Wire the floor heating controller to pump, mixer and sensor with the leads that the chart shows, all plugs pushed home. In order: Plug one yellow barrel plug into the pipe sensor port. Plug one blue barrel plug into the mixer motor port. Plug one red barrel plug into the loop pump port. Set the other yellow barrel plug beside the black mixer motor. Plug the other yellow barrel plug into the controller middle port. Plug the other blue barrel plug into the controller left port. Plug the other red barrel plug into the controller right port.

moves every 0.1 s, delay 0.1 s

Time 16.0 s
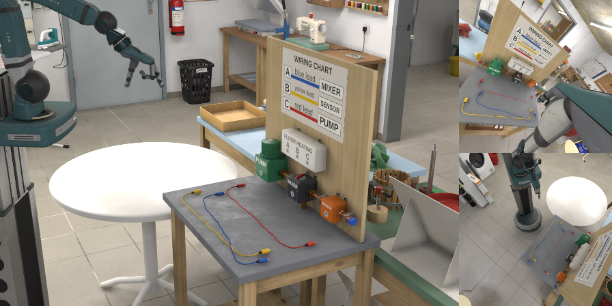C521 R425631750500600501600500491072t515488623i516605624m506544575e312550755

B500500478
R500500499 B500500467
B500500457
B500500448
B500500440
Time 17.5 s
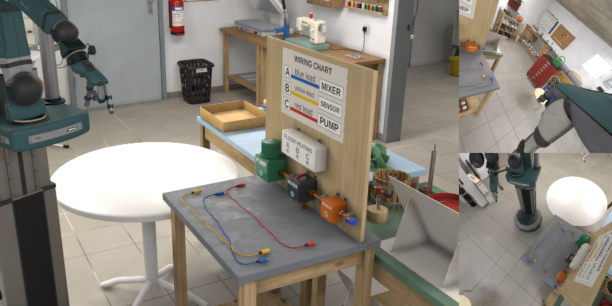C521 R396631680500600500571500430072t515488623i516605624m506544575e313550756

B500500443
B500500452
R500500500 B500500462
B500500472
B500500483
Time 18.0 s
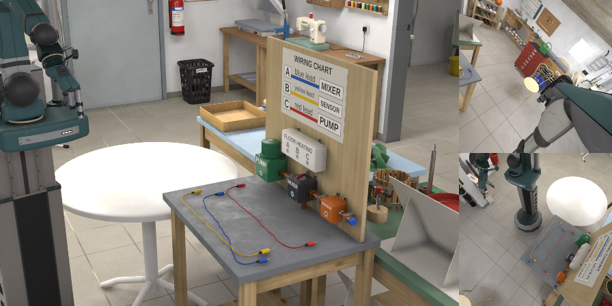C521 R383631668501600500559500419072t515488623i516605624m506544575e313550756

R500500501
hold
hold
hold
hold
B502500503
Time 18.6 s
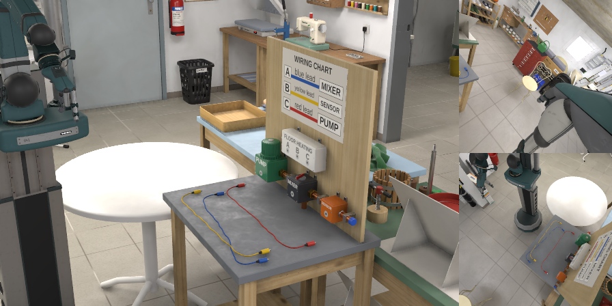C521 R382631667501600500558500418072t515488623i516605624m506544575e313550756

B508500511
B517500523
B526501535
R502501498 B534501545
B541502554
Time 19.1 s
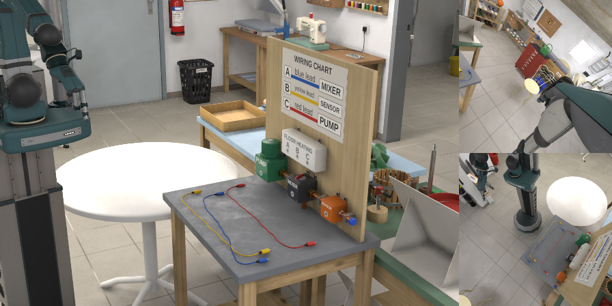C521 R390631667501600500563500422072t515488623i516605624m506544575e316550751

R501500500 B547503563
R502500500 B552503570
B556504573
B559504578
B561504580
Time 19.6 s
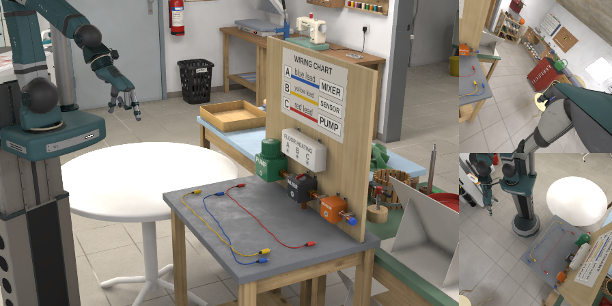C521 R431631669501600501581500441072t515488623i516605624m506544575e339550729

B560504579
R500500501 B559504579
B557504575
B553504570
B548503563
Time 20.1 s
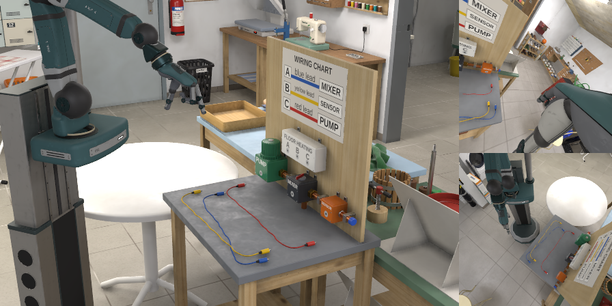C521 R472631683500600501594500467072t515488623i516605624m506544575e367550715

B542503555
B535502546
B527502535
B519501523
R498499500 B510501512
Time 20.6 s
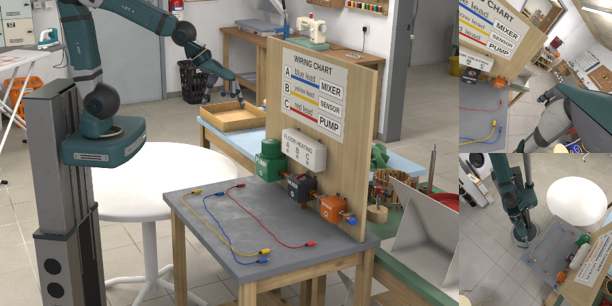C521 R495631698500600501599500484072t515488623i516605624m506544575e383550710

R498500499
hold
hold
hold
hold
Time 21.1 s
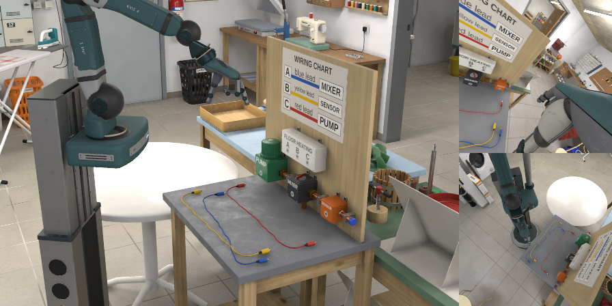C521 R496631698500600501599500485072t515488623i516605624m506544575e384550710

hold
hold
R500502500 B500500500
R500507500e500507500
R500514500e500515500
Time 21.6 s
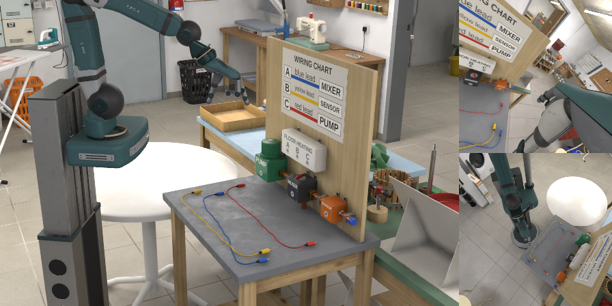C521 R496631698500600501599500485072t515488623i516605624m506544575e384550710

R500521500e500520500
R500525500e502521500
R500526500e502521500
R500523500e501521500
R500520500e500521500
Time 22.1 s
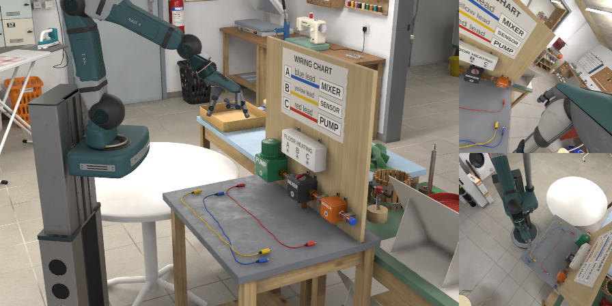C521 R496644698500600501599500485072t515488623i516605624m506544575e385562710

R500519500e499521500
R500521500e500521500
R500521500e500521500
R500521500e500521500
R500521500e500521500
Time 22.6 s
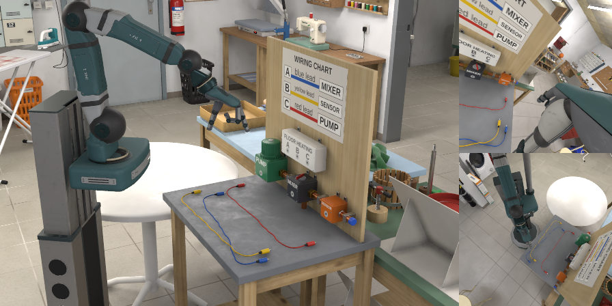C521 R496655698500600501599500485072t515488623i516605624m506544575e385573710

R500518500e499521500
R500512499e497519500
hold
hold
R500499500
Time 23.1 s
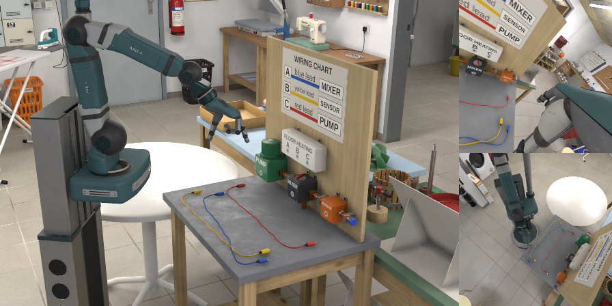C521 R496661698500600501599500485072t515488623i516605624m506544575e384580710

hold
hold
R503512499t500508502i500493502
R508525499501502499500t500512501i500489501
R513539498503505498500t500512501i500487501
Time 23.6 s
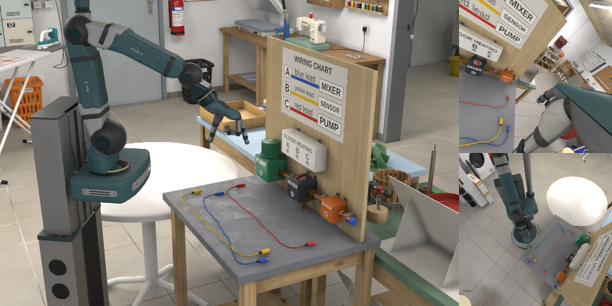C521 R497666698501600501599500484061t515495625i516598626m506544575e387579710

R516548497505508497500t500510498i500488495
R516553496507511496500t500509493i500488487
R516555496508512495500t500512485i500488483
R516555497509513494500t501511485i501490488
R515554497510514493500t501511489i501492495
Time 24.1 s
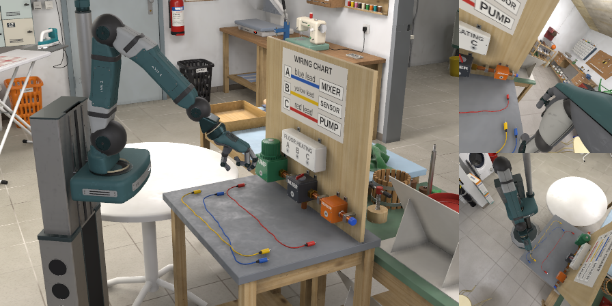C521 R506693697509599513594496466032t516514612i516577609m506544574e413579706

R515553496511514493500t500505495i500497499
R515554496511514493500t500504498i500499499
R515554496511514493500t500505498i500497498m500500498
R514554497512514493500t500501499i500498499m500500499
R514555497511513493500t500503499i501494499m500500498
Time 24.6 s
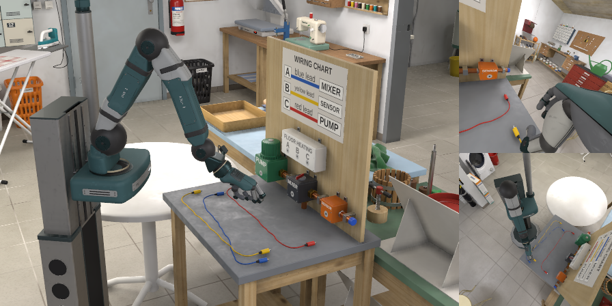C521 R515721696525592529582496442021t516522606i517572607m506544573e446592700

R513555496511512493500t500507499i501491498m500500497
R513555496510511493500t500499501i500500501m500500501
R511554497509510494500t500498501i499505502
R508548498507507496500
R505538498505505497500
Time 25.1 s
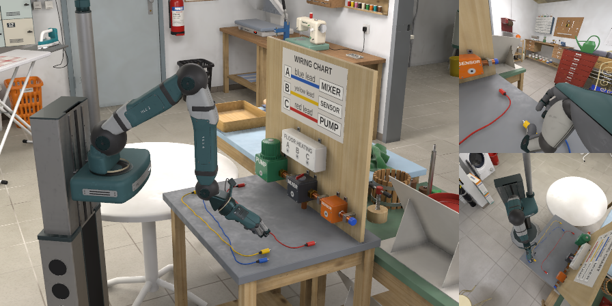C521 R522748696540584538570499428020t516522606i517571608m506544574e472619695

R502526498503503498500i500501500
R501518498
R501510499
R500504499
hold
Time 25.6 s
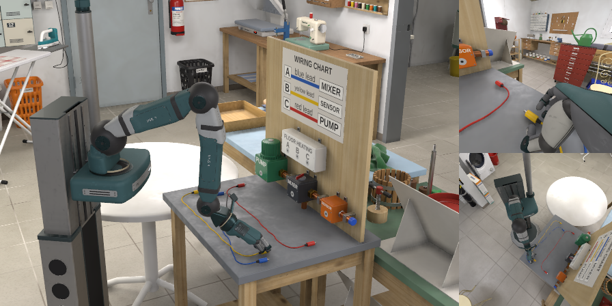C521 R523757695542582539568500426021t516522606i517572608m506544574e477628694

hold
hold
R504504497
R507508495500501500500i500499500
R508511496t501501500
R507512499500500500500t501505500i501495500
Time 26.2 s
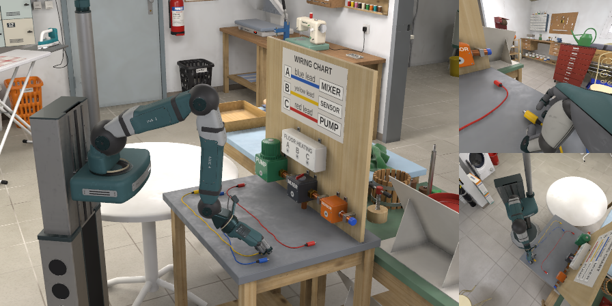C521 R524759694543582539567500426021t516522606i517572608m506544574e478631694

R505510501i501495500
R503507500i501495500
Rt500502500i500495500
R500504500
Rt499502500i500497500
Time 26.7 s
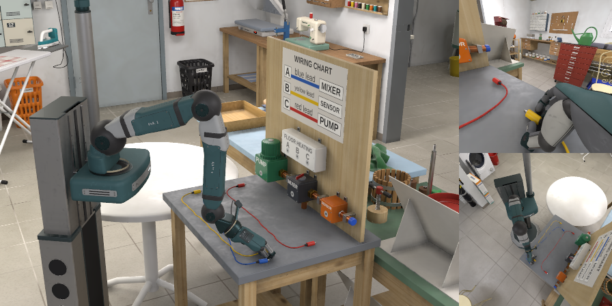C521 R526762694543582539567500426013t518527606i518565607m506544574e479633694

Rt499503500
Rt499504500
Rt499502499i500498499
Rt500508497i501492497m500500498
Rt500513495i502487494m500500497
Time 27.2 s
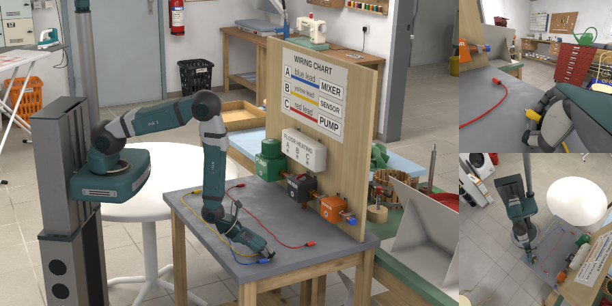C521 R526762694543582539567500426009t518530605i518563607m506544574e479634694

Rt501514494i503486494m500500497
Rt501514494m500500497
Ri501487494m500500497
Ri499487493m500500497
R501497501t501513495i497487492m500500497
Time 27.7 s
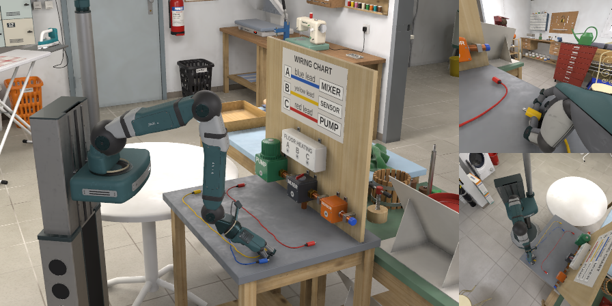C521 R526763694543582539567500426001t519535604i526558607m506544569e479634694

R502492501m500500497
R506483505502500501500
R512475510504501503500t501509496i502490494m500500497
R525472520509503507500t501504498i501493496
R539474529514505510500t501503499i501495497m500501497
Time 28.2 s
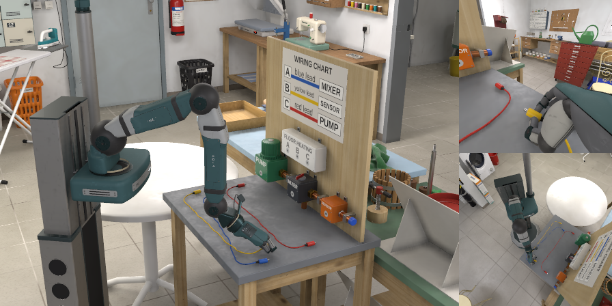C521 R530755697540581542566506425002t518535605i518559607m506544564e475624697

R546481534515507513500t501504498i501493496
R547488536515509515500t501506497i502491495m500501499
R548492536514511516500t501508496i502490494
R548495534512511515500t501510495i502489493
R542496529508509512500t502511495i503487493
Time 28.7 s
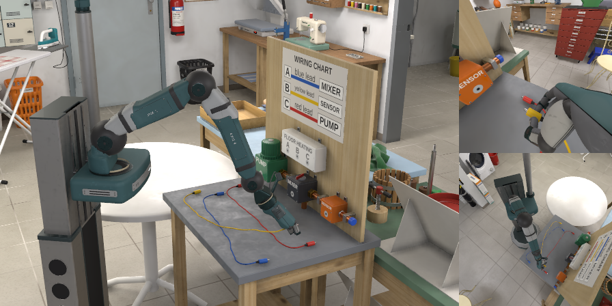C521 R554747716529576558548541422002t518535605i518559607m506545562e476624708

R534498522505506508500t502513494i503486492
R524499515503503504500
R516500510501501502500t502515493i501484491
R509500505
R505500501t502513494i502486492
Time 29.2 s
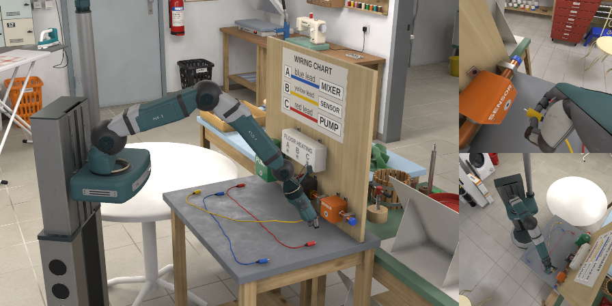C521 R569746725525575561537551422002t518535605i519558607m506545562e479631712

R501500500t502509497i501489494
Rt502506498i499492495
hold
Ri500492496
Rt502507497i502493496
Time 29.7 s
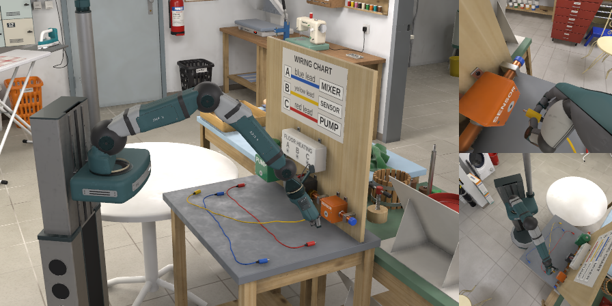C521 R569746725525575561537551422003t518534606i518558607m506545562e479632712

hold
R501500500
R505500503499498498500
R509499506499497496500
R511499507499498496500
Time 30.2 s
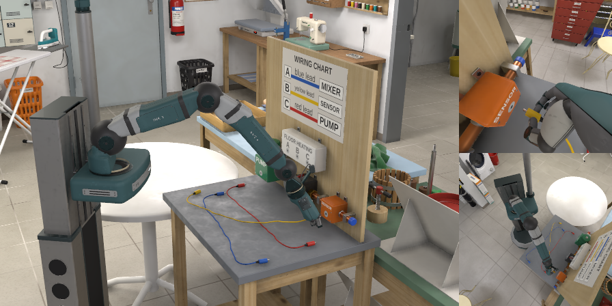C521 R571746726525575561539550423003t519534606i520558608m506545562e480633712

R510500505500499498500
R508500504
R506499504
R505499504
R504499503
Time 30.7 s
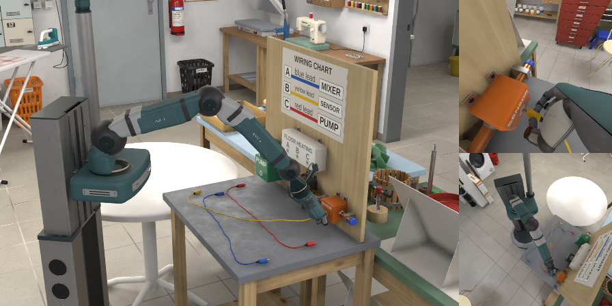C521 R575746729526574562542549423003t518534606i520558607m506545562e481636714

R504499502500500500500t502509497i501491495m500500501
Rt502510496i501489494
R503499501t503512495i502488493
Rt503514494i502487492
Rt503515493i501484490
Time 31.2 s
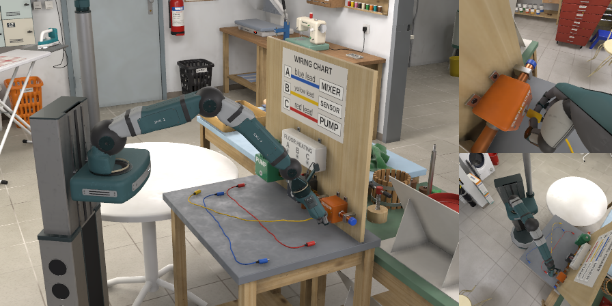C521 R575747729526574562541549423002t519535606i524559608m506545563e481637714

Ri497483487
Rt504514493i502483489
Ri504484490
Rt504518490i504482488
R504499502t504519490
